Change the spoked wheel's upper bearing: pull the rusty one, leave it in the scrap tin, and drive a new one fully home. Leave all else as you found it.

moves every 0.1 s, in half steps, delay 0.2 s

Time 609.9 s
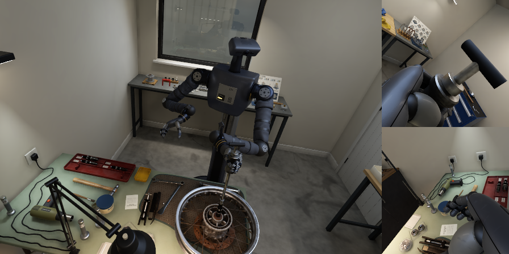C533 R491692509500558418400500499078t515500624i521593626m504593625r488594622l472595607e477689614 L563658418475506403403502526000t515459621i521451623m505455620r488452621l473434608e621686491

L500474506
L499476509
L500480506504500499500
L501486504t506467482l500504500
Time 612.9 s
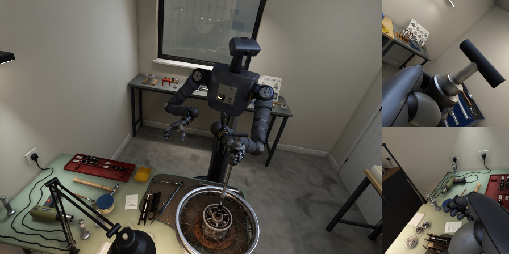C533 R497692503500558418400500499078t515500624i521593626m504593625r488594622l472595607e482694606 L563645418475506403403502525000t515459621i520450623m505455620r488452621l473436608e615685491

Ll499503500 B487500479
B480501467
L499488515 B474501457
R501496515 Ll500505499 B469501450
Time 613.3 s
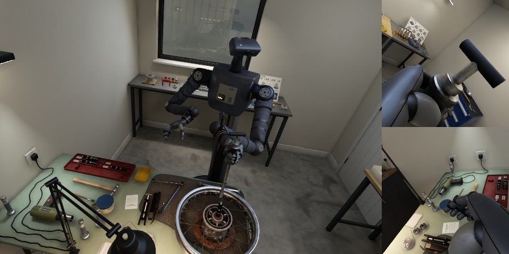C533 R495692507498558419400500502078t515500624i521593626m504593625r488594622l472595607e484694611 L560646420472506404404502528000t515459621i520450623m505455620r488452621l473436608e614685493

L502488512504500501500 B463502443
R502496506 B459502434
L504492507 B456503429
R504496507 B454503426
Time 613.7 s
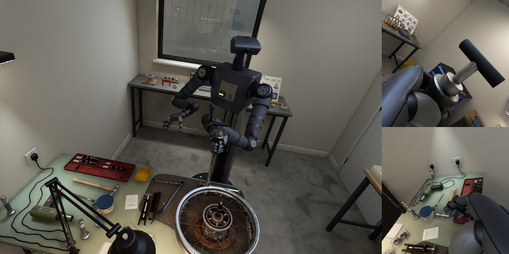C533 R491692535486558420402500518078t515500624i521593626m504593625r488594622l472595607e495694639 L541645438458506410410502543000t515459621i520450623m505455620r488452621l472437608e606685501

R504498507500502500500 B452504424
L504490507 B451504424
B452504425
B454503428
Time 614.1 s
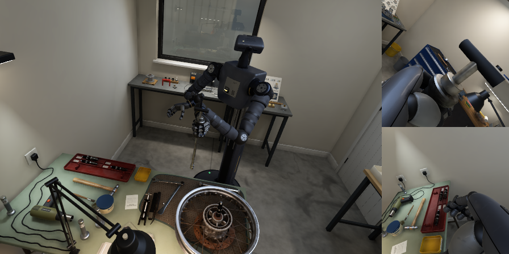C533 R492692575467558425408500540078t515500624i521593626m504593625r488594622l472595607e520694675 L519645470438507422422502562000t515459621i520450623m505455620r488452621l472437608e596685516

B456503431
B459503436
R502498499 B463502442
B469502451
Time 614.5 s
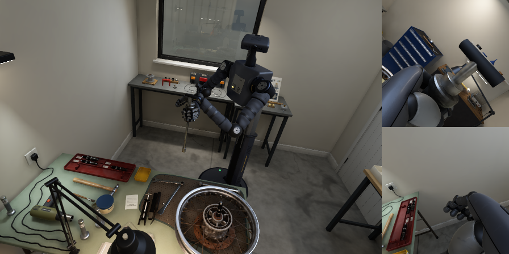C533 R504692614451558435420500560078t515500624i521593626m504593625r488594622l472595607e554694705 L506645506422506438438501578000t515459621i520450623m505455620r488452621l472437608e591684533

L503494497 B474502459
B480501469
R499500496 B487501481
R501500496 L503496495 B494501490
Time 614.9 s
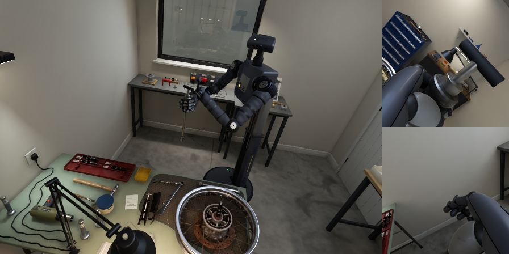C533 R517692640441558444431500572078t515500624i521593626m504593625r488594622l472595607e580694721 L501644533413506452452501587000t516459621i520450623m505455620r488452621l472437608e589684545

B500501493
R499500498 B506501488
B513501478
R500500506 B519500467
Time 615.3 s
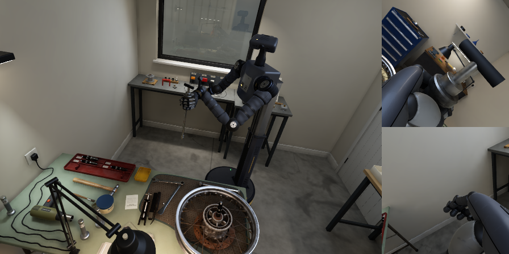C533 R521692644439558446434500575078t515500624i521593626m504593625r488594622l472595607e587694723 L501645538411506455455501589000t515459621i520450623m505455620r488452621l472437608e590685548

B525500456
L497496509 B530499448
L498494507 B535498440
R501500504 L500494506 B540498433
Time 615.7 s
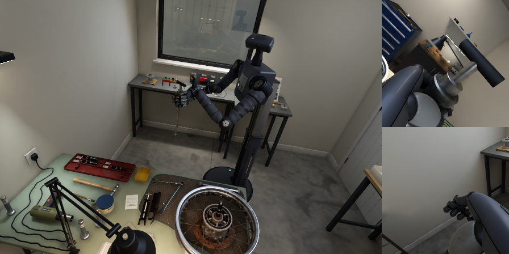C533 R514692653435558451440500580078t515500624i521593626m504593625r488594622l472595607e586694727 L486645548408506462462501593000t515459621i520450623m505455620r488452621l472437608e576685551

R502500506 B544497429
B546497423
B548496420
L504492507 B550496418
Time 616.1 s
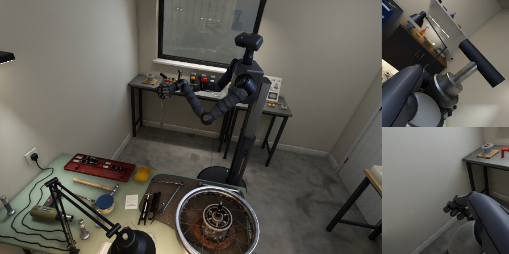C533 R502692675427558464456500590078t515500624i521593626m504593625r488594622l472595607e587694734 L455645577402506480480501598000t515459621i520450623m505455620r488452621l472437608e544685564

B551495418
B551495419
B551495421
B549496425
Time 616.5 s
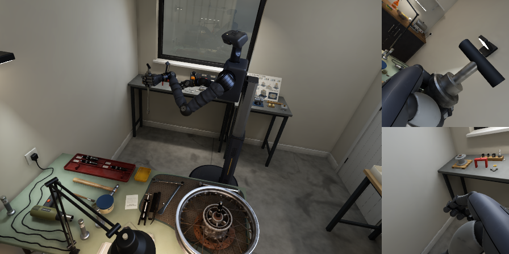C533 R494692707420558483479500598078t515500624i521593626m504593625r488594622l472595607e591694744 L425645624400507504504501600000t515459621i520450623m505455620r488452621l472437608e508685589

B546496430
L509490497 B543496435
R508496497501500502500 B540497441
B535497449
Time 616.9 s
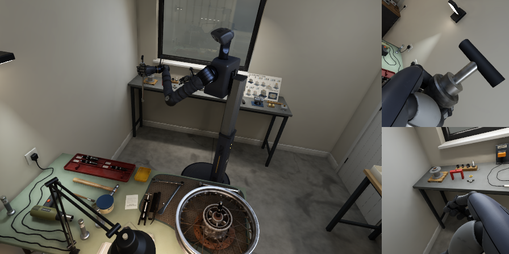C533 R494692740419558502502500600078t515500624i521593626m504593625r488594622l472595607e597694752 L406645675404507527528501596000t515459621i520450623m505455620r488452621l472437608e479685621

B529497456
L508490493 B524498465
B519498475
L507490489 B513498483
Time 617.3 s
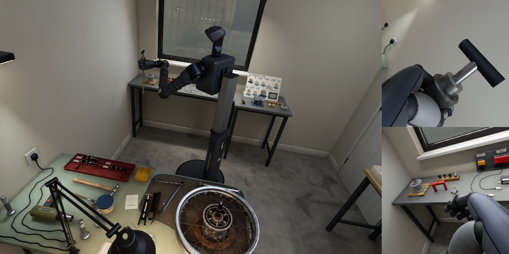C533 R497692761420558515518500598078t515500624i521593626m504593625r488594622l472595607e602694757 L401645710410507542542501591000t515459621i520450623m505455620r488452621l472437608e464685649

R504496492 L505492490 B506499491
B502499499
R504496492 B504499505
B508499511
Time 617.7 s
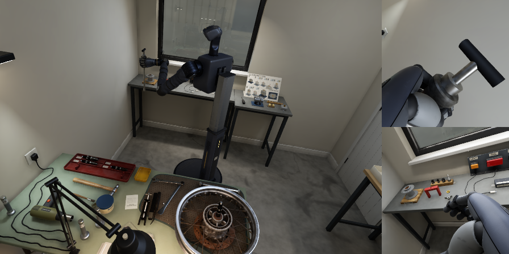C533 R500692771421558520525500597078t515500624i521593626m504593625r488594622l472595607e603694759 L400645727413507548548501587000t516459621i520450623m505455620r488452621l472437608e459685658

B513499520
L497498505497500497500t505467483i498520490l499503500 B518499529
R497500503500498500500 L496496501 B522499537
R497500499 B526500546
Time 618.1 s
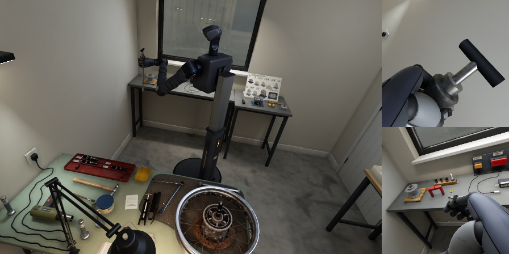C533 R495692770420557518522500598078t515500624i521593626m504593625r488594622l472595607e597694762 L397644723411506546546501589000t515459621i520450623m505455620r488452621l472437608e457685657

R503498495 L502492493 B530501554
B534501561
B537502565
R500500500 L502496499 B540503570
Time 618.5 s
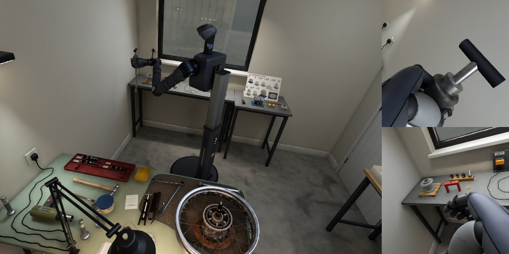C533 R474692770419557509511500599078t515500624i521593626m504593625r488594622l472595607e578694773 L382645713407506536536502593000t516459621i521450624m505455620r487452621l472437608e449685653

L501496497 B543503574
B546504576
R503498495 B548504580
B550505582
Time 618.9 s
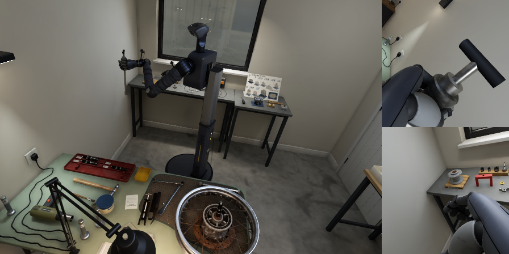C533 R442692762418557493492500600078t515500624i521593626m504593625r488594622l472595607e543694785 L362645689402506518518502598000t516459621i521450624m505455620r487452621l472437608e439685643

L503492497499500496500 B552505583
B554506584
B554506584
Ll500505499 B555506583
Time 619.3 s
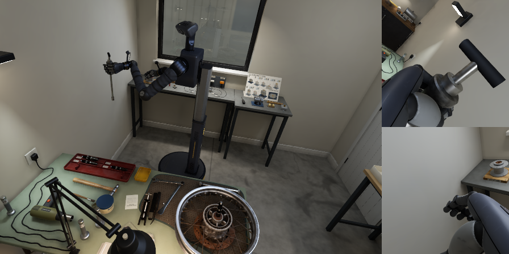C533 R408692747422557476471500596078t515500624i521593626m504593625r488594622l472595607e496694790 L346645658400506497497502600000t516459621i521451624m505455620r487452621l472437608e429685627

B555506581
B555506581
B554506579
B554505576
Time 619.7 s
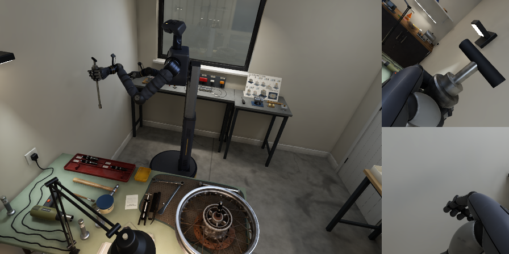C533 R367692714432558455444500583078t515500624i521593626m504593625r488594622l472595607e445694783 L333645611405507468468502595000t516459621i521451624m505455620r487452621l473437608e423685608

B553505574
B551505574
B548505572
B546505567
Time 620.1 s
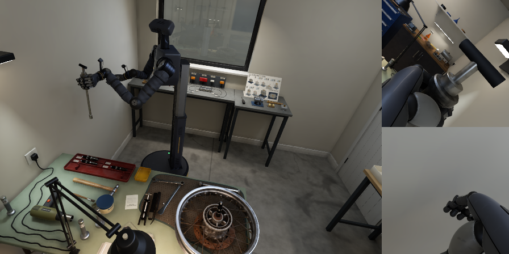C533 R341692678445558439426500567078t515500624i521593626m504593625r488594622l472595607e399694764 L333645570416507446446502584000t516459621i521451624m505455620r488452621l473437608e421685589

B544504562
R506496504 B541504557
L503492508 B538503553
B535503547
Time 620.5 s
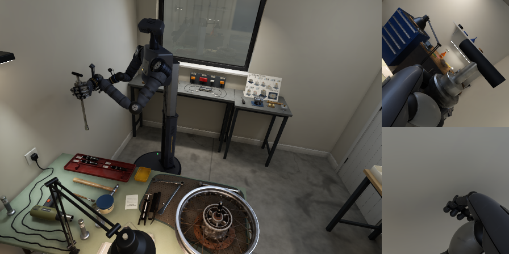C533 R326692640460558429412500548078t515500624i521593626m504593625r488594622l472595607e364694738 L343645533431507428428502570000t516459621i521451624m505455620r488452621l473437608e424685572

B531503541
B527502535
R504496507 L507490508 B523502527
B519502522
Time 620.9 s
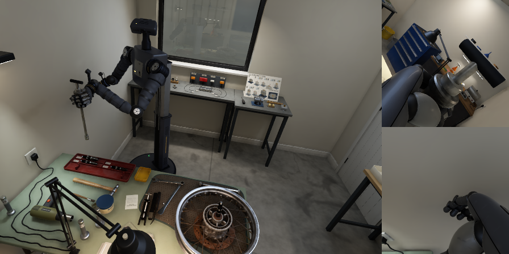C533 R320692610473558423405500532078t515500624i521593626m504593625r488594622l472595607e341694712 L355645508444507417417502556000t516459621i521451624m505455620r488452621l473437608e429685560

L501490510 B515501517
R501498510 L499490511 B511501510
B507501506
hold
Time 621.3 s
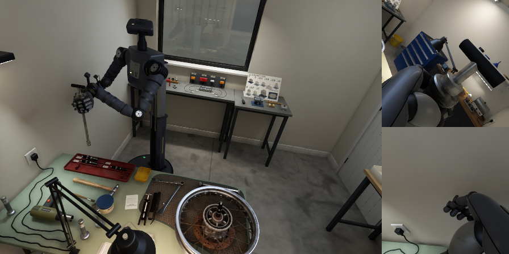C533 R319692595480558421403500524078t515500624i521593626m504593625r488594622l472595607e330694698 L363645496451507413413502549000t516459621i521451624m505455620r488452621l473437608e432685554

hold
hold
hold
hold
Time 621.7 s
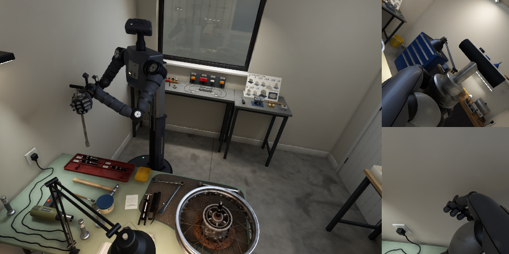C533 R318692593481558421403500523078t515500624i521593626m504593625r488594622l472595607e329694696 L362645494452507412412502548000t516459621i521451624m505455620r488452621l473437608e430685553

hold
hold
hold
hold
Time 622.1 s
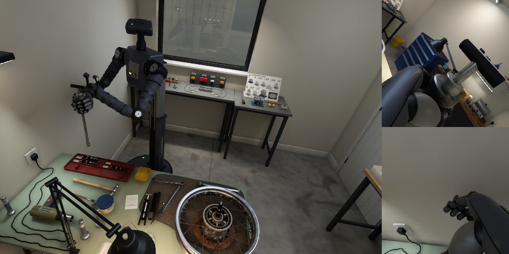C533 R319692592481558420403500523078t515500624i521593626m504593625r488594622l472595607e329694696 L363645494453507412412502548000t516459621i521451624m505455620r488452621l473437608e431685553

R508502504500498500500 L509496508504502499500 B500500500
R515508501502494499500 L515504508504506499500
R525516498504488501500 L526516508504512499500
R532520496505484503500 L535524511502518499500
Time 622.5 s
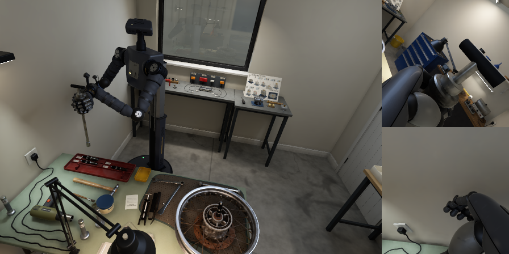C533 R319692592482558420403500522078t515500624i521593626m504593625r488594622l472595607e329694696 L364645494452507412412502548000t516459621i521451624m505455620r488452621l473437608e432685553

R542526494507482502500 L545530515502522499500
R551532494507478502500 L552534517502524499500e602520504
R553534493506476500500 L554538518504524499500e613512505
R551534494509476501500 L554538518504524499500e614502507
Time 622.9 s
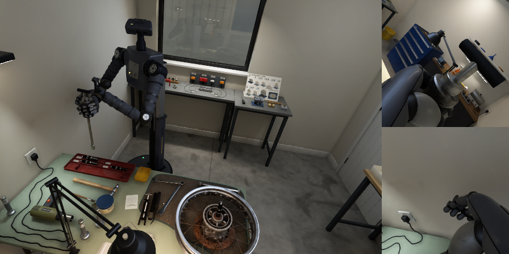C533 R326697590490561422401498511078t515500624i521593626m504593625r488594622l472595607e330694697 L370652495441507419419502559000t516459621i521451624m505455620r488452621l473437608e446690554

R548536492509476501500 L552538517502524499500e617494510
R548536492509476501500 L550538517502526499500e618482512
R548534492509476501500 L551536519504526499500e617468510
R550534492508476499500 L552536518504524499500e613456509
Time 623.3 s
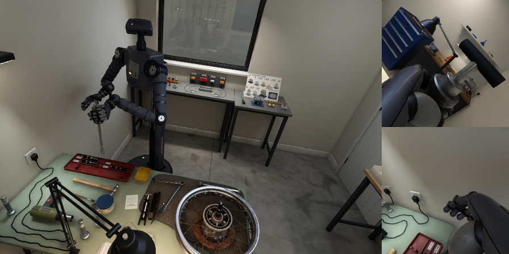C533 R338706588504566425400497493078t515500624i521593626m504593625r488594622l472595607e330694698 L381662499427506432432501573000t516459621i521451624m505455620r488452621l473437608e471691556

R550534492506476500500 L552538517502524499500e606446509
R550534492507476502500 L550538517502524499500e600436509
R548536492509476501500 L548538518501526497500e589428508
R546534491509478501500 L544538517501526497500e576428506
